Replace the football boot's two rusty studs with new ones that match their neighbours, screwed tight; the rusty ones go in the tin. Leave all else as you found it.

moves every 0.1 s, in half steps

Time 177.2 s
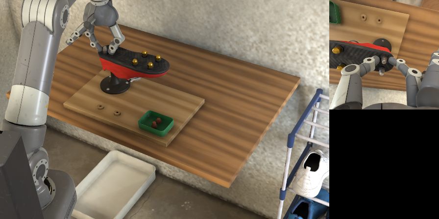C540 R443755644500600500406500533024t500475675i530623658m500522678r470622660e424667549

R497500499500402500500r500503497
R499500498500404500500t500504500m500495500
R500500500500418500500
R502500499500436500500m500495500
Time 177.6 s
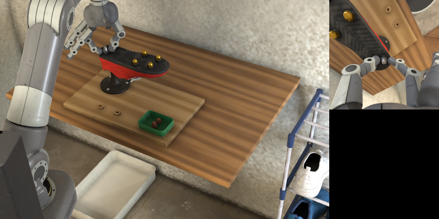C540 R443755644500600500405500470021t500476675i530624657m500520678r470624657e427668548

R500500500500466500500t500504500m500495500
R500500500500498500500t500504501m500499500
R500500500500538500500t500504501
R500500500500568500500t500504498i500499501m500490496r500499501
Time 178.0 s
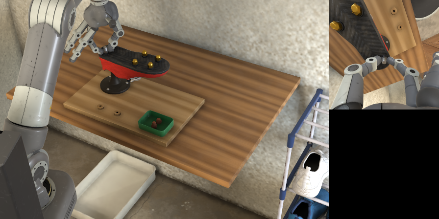C540 R443755644500600500408500461014t500481676i530624657m500518679r470625657e427667548

R498500501500580500500t500513494i500495504m500474489r500494505
R500500500500582500500t500522489i500493506m500463480r500493506
R501498502500582500500t500523489i500492506r500492506
R501498502500578500500t500523489i500492506m500464481r500492506
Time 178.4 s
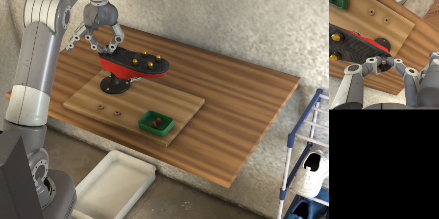C540 R442755644500600500403500522010t500482675i530618662m500515678r470618662e424667549

R501498502500566500500i500492506m500465481r500492506
R500498500500552500500i500492505r500492505
R500498500499542498500i500492505r500492505
R500498500499532498500i500492505r500492505
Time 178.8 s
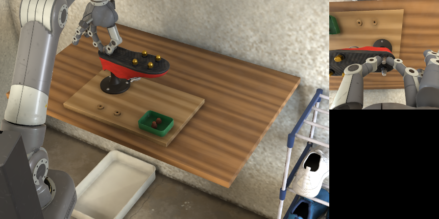C540 R443755644500600500421500561010t500481675i530608669m500515678r470608669e422667550

R500498500502524499500i500492505r500492505
R502498499502518499500i500492504m500466482r500492504e505500496
R500498500500512500500i500492504r500493503
R501498502
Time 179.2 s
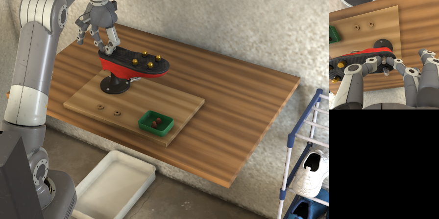C540 R443755644500600500430500571011t500481675i530598674m500515678r470598675e422667550

Ri500496502r500497502
R500498500
Rt500516493i500499500m500475488r500499501
Rt500505498i500501500m500492497r500500499
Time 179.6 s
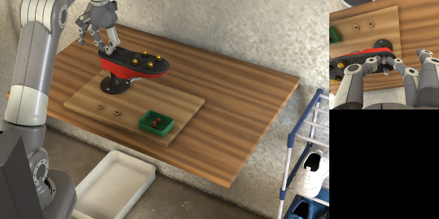C540 R443755644500600500430500571011t500481675i530594676m500515678r470595676e422667550

Rt500499500m500501500r500501499
Rt500498500m500502500
Rt500497500m500503500
Rt500496500i500502499m500504500r500502499
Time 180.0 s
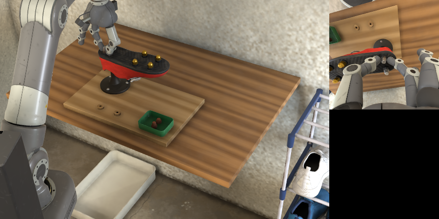C540 R443755645500600500430500572018t500478676i530596676m500519678r470596675e422667550

Rt500493500i500515492m500507500r500515492
Rt500496500i500520488m500505500r500520488
Ri500520486r500519488
Ri500512491r500514490
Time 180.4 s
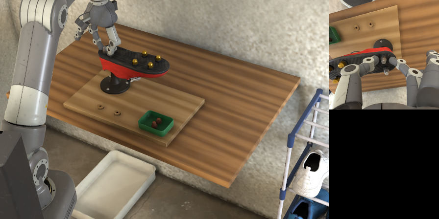C540 R443755645500600500431500572028t500473676i530615665m500524678r470615665e422667550

R500496500i500509493r500509493
R500480500i500506495r500505496
R499466498t500495500m500505500
R498466494t500487500m500513500
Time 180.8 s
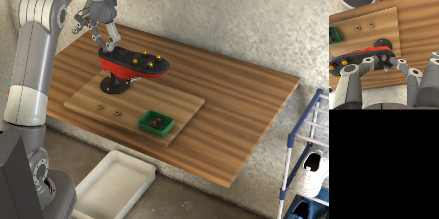C540 R443750644500600500431500572033t500471676i530623659m500527678r470624658e422667549

R494472487t500485500i500502498m500515500r500501499
R481484469i500503497
R466494446
R455496427
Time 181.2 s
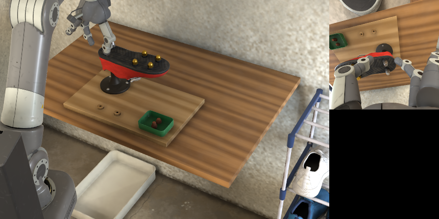C540 R437747635500600500431500572058t500458676i530622659m500540678r470625657e419662542

R448496417i500504496
R446496411
R446496413
R451496420
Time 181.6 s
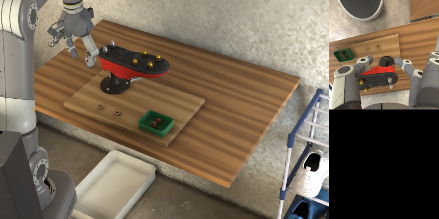C540 R427747618500600501431499572059t500458676i530622659m500540678r470625657e411653523

R457498432
R470498449
R483498468
R493500486
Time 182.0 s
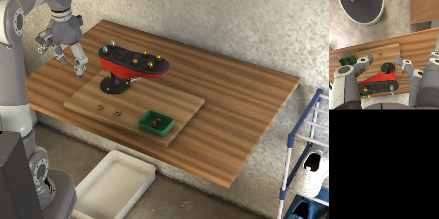C540 R420746606500600501431500572059t500458676i530622659m500540678r470625657e406650512

hold
hold
hold
hold
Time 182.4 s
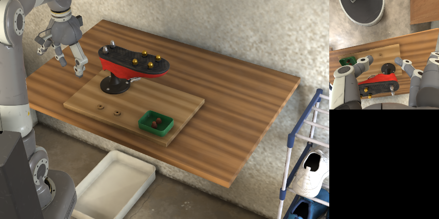C540 R420746606500600500431500572059t500458676i530622659m500540678r470625657e406650512

hold
hold
hold
hold
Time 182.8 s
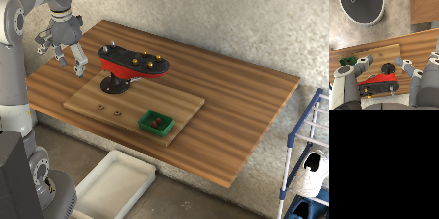C540 R420746606500600500431500572059t500458676i530622659m500540678r470625657e406650512

hold
hold
hold
hold
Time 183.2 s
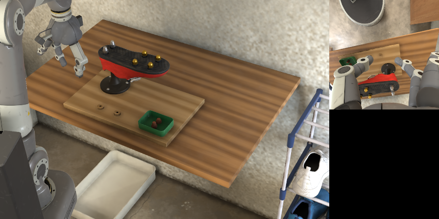C540 R420746606500600500431500572059t500458676i530622659m500540678r470625657e406650512

done
